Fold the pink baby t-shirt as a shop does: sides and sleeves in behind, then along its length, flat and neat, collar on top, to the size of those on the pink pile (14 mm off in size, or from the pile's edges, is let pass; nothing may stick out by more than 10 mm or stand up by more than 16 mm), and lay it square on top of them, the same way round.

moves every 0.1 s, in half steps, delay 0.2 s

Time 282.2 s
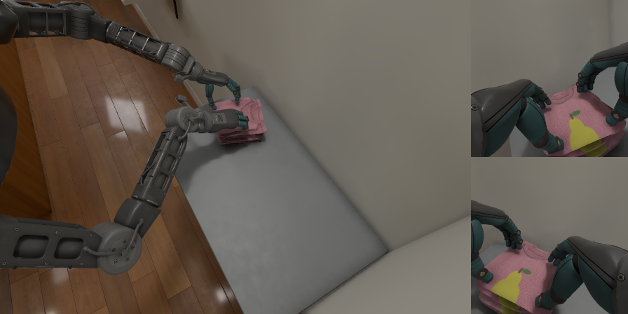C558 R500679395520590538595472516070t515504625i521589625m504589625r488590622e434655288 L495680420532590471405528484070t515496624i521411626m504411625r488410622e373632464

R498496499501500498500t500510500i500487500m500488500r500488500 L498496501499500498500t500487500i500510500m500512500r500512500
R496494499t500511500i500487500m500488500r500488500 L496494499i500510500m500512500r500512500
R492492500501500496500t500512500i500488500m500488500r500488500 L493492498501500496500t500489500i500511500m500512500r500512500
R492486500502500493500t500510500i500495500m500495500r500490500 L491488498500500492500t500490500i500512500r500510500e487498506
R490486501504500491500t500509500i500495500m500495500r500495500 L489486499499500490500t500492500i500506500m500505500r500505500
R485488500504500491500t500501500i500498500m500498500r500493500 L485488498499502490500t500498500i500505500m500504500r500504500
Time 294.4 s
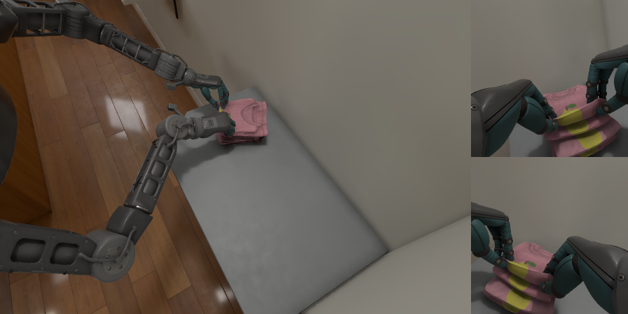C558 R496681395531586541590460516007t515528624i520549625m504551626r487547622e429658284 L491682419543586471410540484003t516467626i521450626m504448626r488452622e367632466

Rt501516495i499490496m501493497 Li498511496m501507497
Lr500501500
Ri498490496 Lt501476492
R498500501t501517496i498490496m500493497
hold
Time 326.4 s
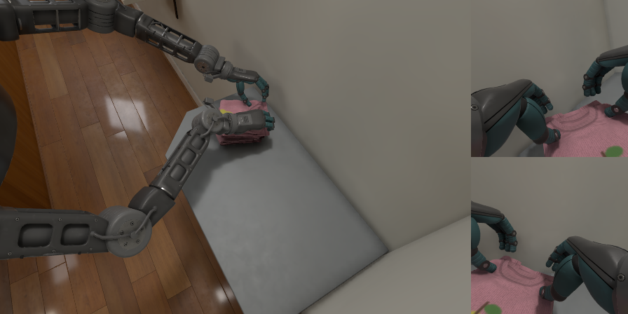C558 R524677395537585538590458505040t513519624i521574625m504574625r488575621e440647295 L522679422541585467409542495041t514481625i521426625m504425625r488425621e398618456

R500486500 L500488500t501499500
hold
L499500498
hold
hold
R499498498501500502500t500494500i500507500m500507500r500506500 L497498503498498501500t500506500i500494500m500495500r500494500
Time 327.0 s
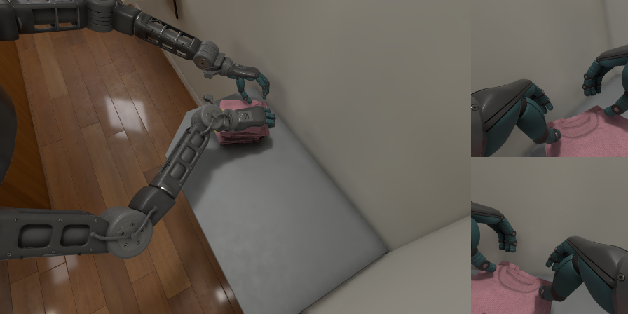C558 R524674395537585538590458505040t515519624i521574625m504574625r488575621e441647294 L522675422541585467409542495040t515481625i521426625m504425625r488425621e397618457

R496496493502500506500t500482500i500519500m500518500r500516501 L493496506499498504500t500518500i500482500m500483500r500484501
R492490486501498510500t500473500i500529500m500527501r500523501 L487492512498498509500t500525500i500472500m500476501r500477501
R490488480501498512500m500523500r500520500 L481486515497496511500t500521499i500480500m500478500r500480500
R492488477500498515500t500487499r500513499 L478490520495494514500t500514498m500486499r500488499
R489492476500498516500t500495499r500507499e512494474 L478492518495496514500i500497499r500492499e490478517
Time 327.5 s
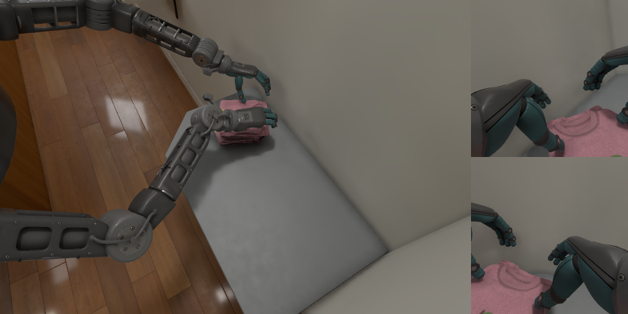C558 R523672393533586539592462506085t515498625i521599626m504596626r488595623e441647293 L520674424538586466408538493083t515502625i521402626m504405626r487406623e395618458

R490492478502496516500 L480492518495496514500t500503499
R492496479502496516500 L482494519496496516500
R492498479500498516500 L480498518496494516500
R490500480500498516500 L478500518496494516500
R490502480500498516500 L480504518496496516500
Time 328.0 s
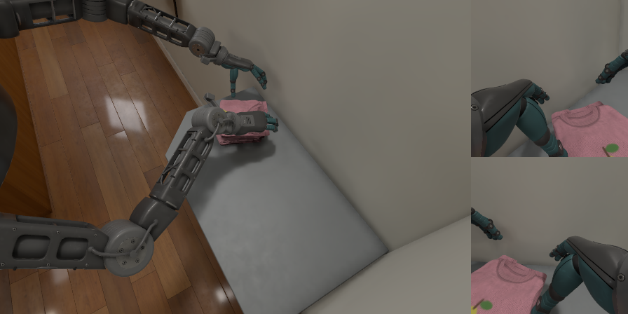C558 R520671387519589540597476508096t515490624i521604625m504604625r488604622e443646286 L514672429528589464404525488096t515510623i521396625m504396625r487395621e392613462

R492506479500498516500 L482506517496496516500
R493510481502496516500 L482508517496494516500
R493512481502496514500 L482510517494494516500
R493512483500498515500 L483512515494496516500
R494512485500498515500 L485512514495496514500
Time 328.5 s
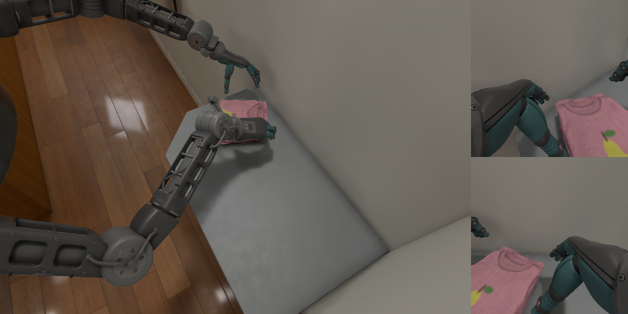C558 R517672383506591541599489510096t515489623i521604625m504604625r488604622e444645282 L509673433519591462402513482096t515511623i521396625m504396625r487395621e390611464

R495510489501498512500 L487510514497496511500
R495510491500498508500 L490510509498496509500
R498508492 L493508506500498506500
R501506496501500504500 L497506503
R499502498 L499502502
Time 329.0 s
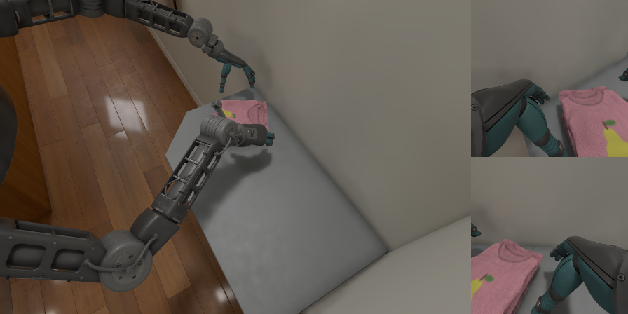C558 R515675379495591542599500512096t515489623i521604625m504604625r488604622e444645280 L505676436509591459402500478096t515511623i521396625m504396625r487395621e389611465

hold
hold
hold
R500504500 L500502500
R500508500 L500506500
R500514500 L500514500
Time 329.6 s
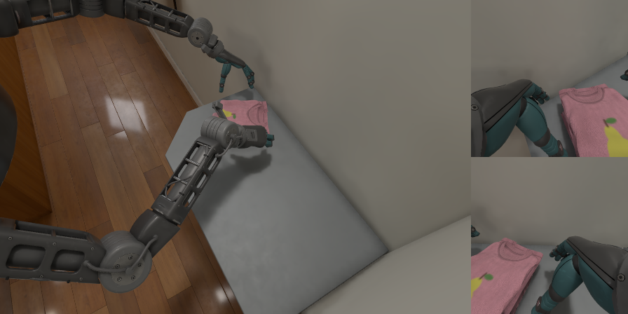C558 R515675378494591542599501512096t515489623i521604625m504604625r488604622e444646279 L505677437509591459402499478096t515511623i521396625m504396625r487395621e389611465

R500518500 L501520498
R501522502 L501524498
R501526502 L499526496
R499526502 L499526496e507504494
R499524502 L501524498
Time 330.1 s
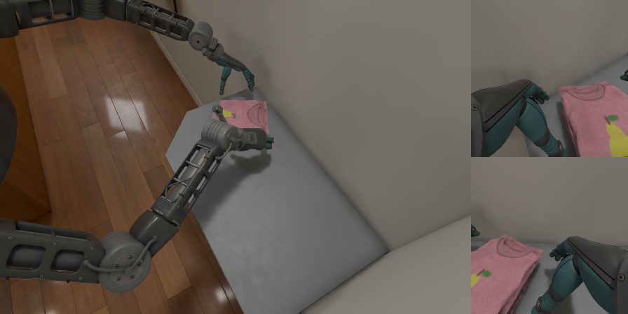C558 R515679378494591542599501512096t515489623i521604625m504604625r488604622e443647279 L505681436509591459402499478096t515511623i521396625m504396625r487395621e390613464

R499522504 L501522498
R499524504 L501524498
R499522504 L501520496
R499516504 L501518496
R500510506 L501510496
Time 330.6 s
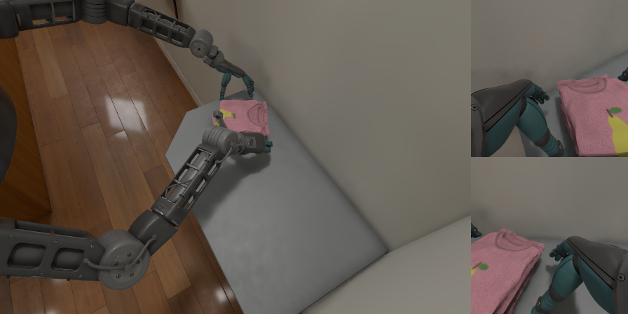C558 R515686379494591542599501512096t515489623i521604625m504604625r488604622e441648281 L505687436509591459402499478096t515511623i521396625m504396625r487395621e391615462

R499506511 L501506496
R497502513e506496507 L500502494
R498500515 L500500494
R499500513 L502498493
R497500511 L501500496
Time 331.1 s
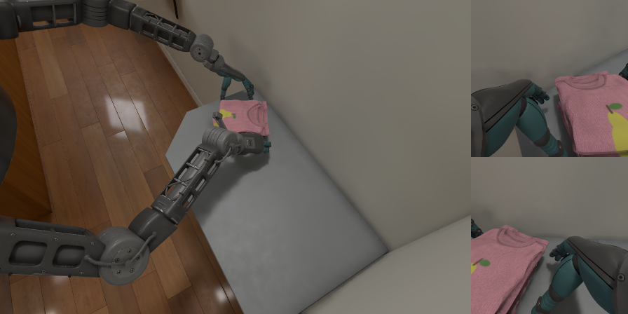C558 R515689382494591542599501512096t515489623i521604625m504604625r488604622e441648283 L505690434509591459402499478096t515511623i521396625m504396625r487395621e392617461

R497500511 L501500496
R498500509 L501500496
R498500509 L501500496
R498500509 L501500496
R499500511
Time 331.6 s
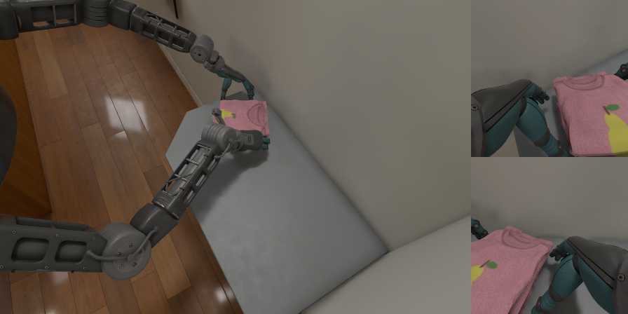C558 R514689385494591542599501512096t515489623i521604625m504604625r488604622e442648285 L505690433509591459402499478096t515511623i521396625m504396625r487395621e392617461

R498500509 L499500498
R500500506 L499500498
hold
R501498502
R499498502
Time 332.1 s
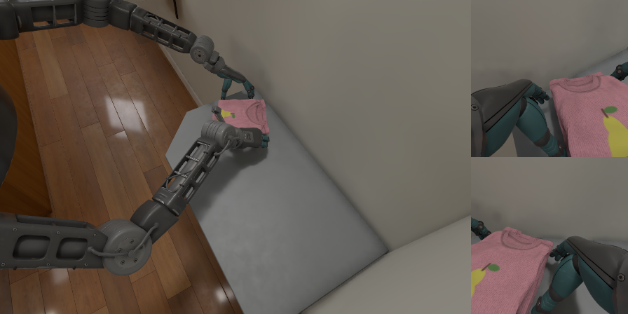C558 R514689387494591542599501512096t515489623i521604625m504604625r488604622e442648287 L505690432509591459402499478096t515511623i521396625m504396625r487395621e393617461

hold
hold
hold
L501500498
R501500502
R499502504 L501500498
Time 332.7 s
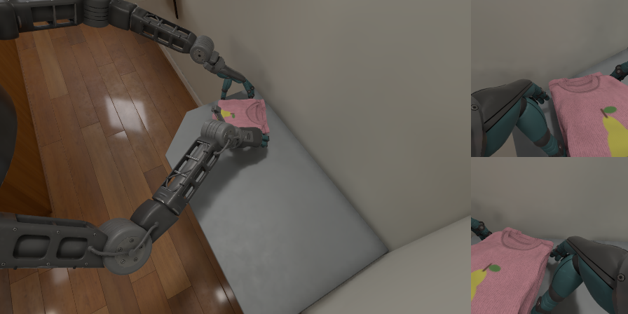C558 R514688387494591542599501512096t515489623i521604625m504604625r488604622e442648287 L505690432509591459402499478096t515511623i521396625m504396625r487395621e393617461

R500500506 L499500498
R500500506 L499500496
R499500504
R499500504 L501500498
Ri500499500
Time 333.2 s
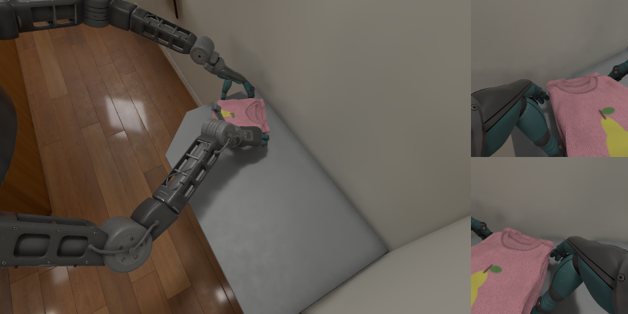C558 R514689388494591542599501512096t515489623i521605625m504604625r488604622e442648288 L505690431509591459402499478096t515511623i521396625m504396625r487395621e393617461

R499500502
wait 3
Lt501499500
L499500498
R499500502i501498501
L499500498
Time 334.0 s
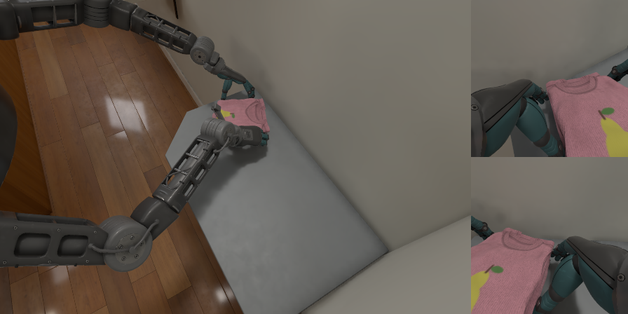C558 R514689388494591542599501512096t515489623i520605624m504604625r488604622e442648289 L506690431509591459402499478096t515511623i521396625m504396625r487395621e393617460

R499500504 L499500496
R497500505
R495500503i502498500 L497500497t502499500
R492500502 L495500497t502498500i501500500
R492500500i502497501 L493500496t502496501i502501500
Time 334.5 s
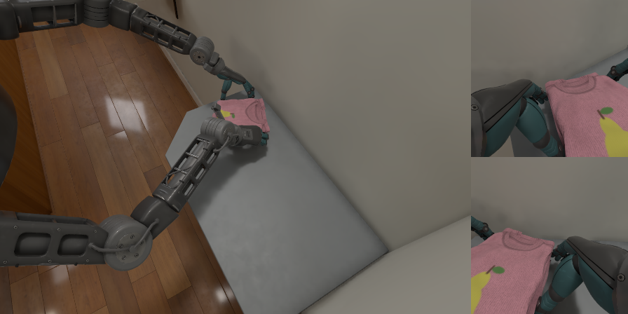C558 R513688389494591542599501512096t515489623i520605624m504604625r488604622e442647289 L505690430509591459402499478096t515510623i520396625m504396625r487395621e393617461

R491500498i502495502 L493500496i502502500
R491500498i502494502 L493500498t502496501i501503501
R491500498i502493502 L493500498498500501500t502497501i501504501
R492500500 L493500498i501505501
Ri502494501 Li501505501
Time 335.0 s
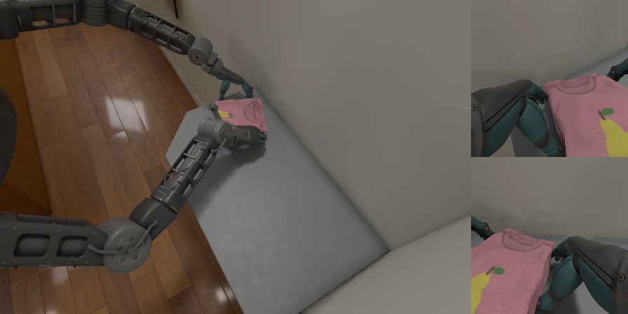C558 R512688389494591542599501511096t515489623i521603625m504604625r488604622e441648288 L504690430509591459402499478096t515508623i521398625m504396625r487395621e392616462

Ri501495501 Lt502499500i501505501
Ri501495501 Lt501500500i501505502
Ri501494502 Li500505502
Ri501494502 Li500505501
Ri501496501
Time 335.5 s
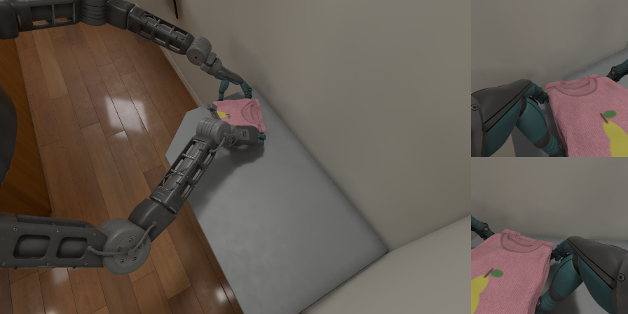C558 R511688389494591542599501511096t515489623i521597626m504604625r488604622e440649287 L503690430509590458403499478092t516507624i521403626m504396625r487395621e391616462

Ri501498500 L498502499
Ri501501499 Lt499502500i501503501
Ri501502499 Lt499503500
Ri500501500
Ri500499501 Li501500500
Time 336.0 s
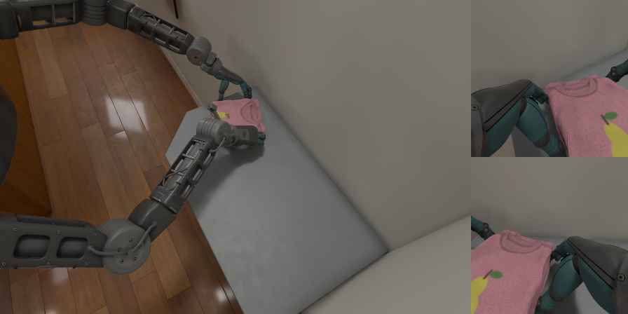C558 R511688389494591542599501512095t515489623i521595627m504604625r488604622e440649287 L503690430509590458403499478091t516507624i521406627m504396625r487395621e391616462

Li500499499
Ri500501499 Li500498499
Ri500502499
Ri500504498 Li500501501
hold
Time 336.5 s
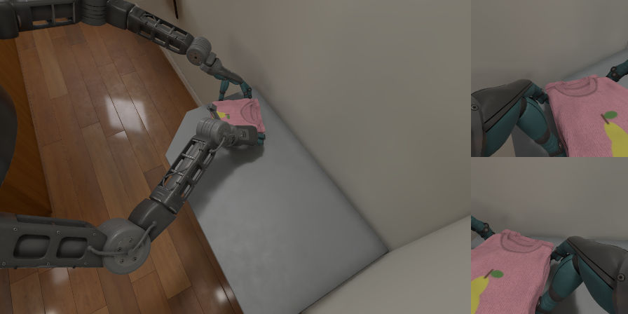C558 R511688389494591542599501512096t515489623i521596627m504604625r488604622e440649287 L503690430509590458403499478094t515510624i521405627m504396625r487395621e391616462

R502500499 L502500499i500501500
R504500499i500504500 L504500501i500498499
R504500501i500505500 L506500500i500496499
R504500501 Li500497499
R504500501 L504500501i500497499
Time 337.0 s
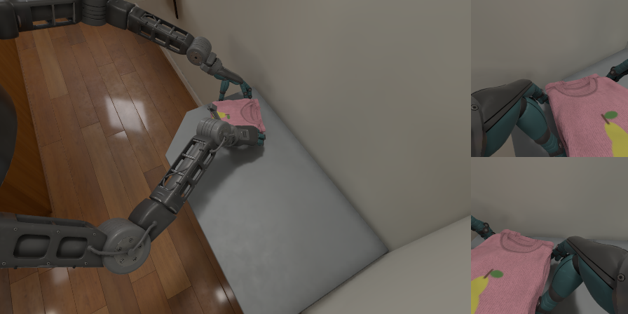C558 R511689389494591542599501512096t515489623i521600625m504604625r488604622e441649288 L503690430509590458403499478094t515510624i521406627m504396625r487395621e391616462

R504500501i500501500 L504500501i501497499
Li501496499
Ri500501500 Li501496499
Li500498499
Ri501501500 Li500499500
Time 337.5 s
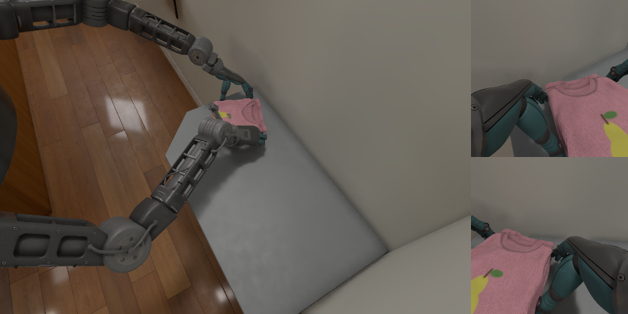C558 R512689389494591542599501512096t515489623i521604625m504604625r488604622e441648288 L504690430508590458402499478096t515510624i521400625m504396625r487395621e392617461

Li500498500
Ri501500500
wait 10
Ri500502499
hold
hold
Ri501503499
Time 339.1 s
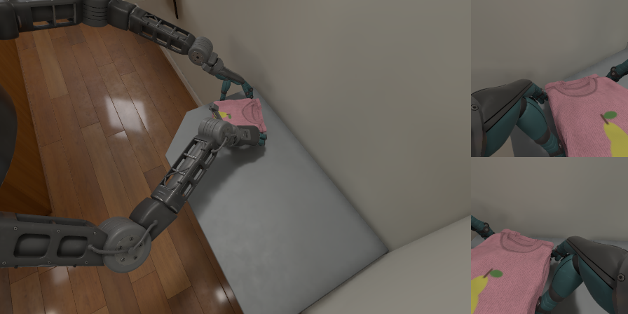C558 R512689389494591542599501512096t515489623i521603625m504604625r488604622e441648288 L504690430508590458402499478096t515510624i521396625m504396625r487395621e392617461

hold
Ri501504499
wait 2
R502500499 Li500499500
hold
R501498498i500499500 L502500499
R501498496 L501500498
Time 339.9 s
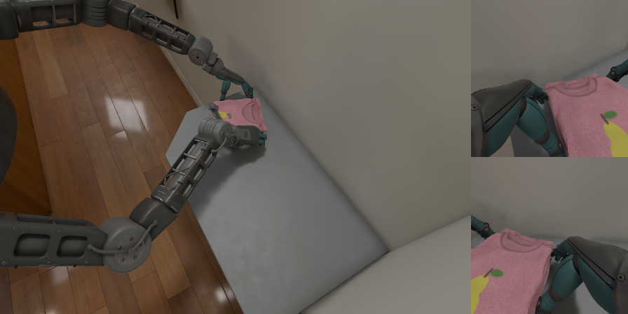C558 R512689389494591542599501512096t515489623i521606624m504604625r488604622e441648288 L504690430508590458402499478096t515510624i521396625m504396625r487395621e392617461

R502500491
R502502491
R501500489 L499500504
R501500489 L499500511
R503500487 L498500515
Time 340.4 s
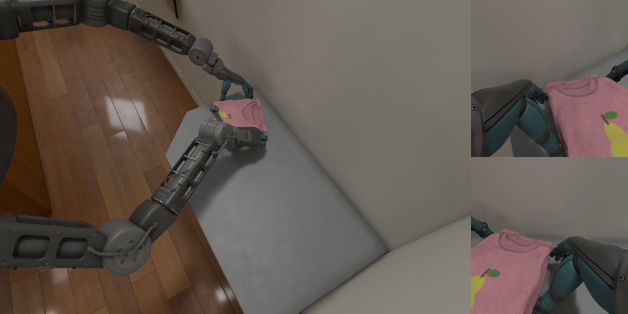C558 R512689387494591542599501512096t515489623i521605624m504604625r488604622e441648287 L504690430508590458402499478096t515510624i521397625m504396625r487395621e392617461

R502500485 L496498518
R502496485 L496496516
R503492487 L497492513i500499500
R503486487 L500486508
R503480487 L502480508e500484506
